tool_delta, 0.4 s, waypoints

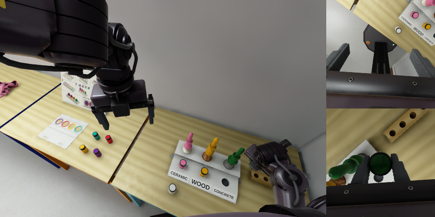R 403 618 230, 34 92 20, 53 -1 -84, 36. L -93 315 231, 0 100 0, 99 0 16, 110. Base. Camera 1651, 0 75 66, 100 0 0

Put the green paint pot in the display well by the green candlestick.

R384480571500499501492 L501501500500500500500 B500500500
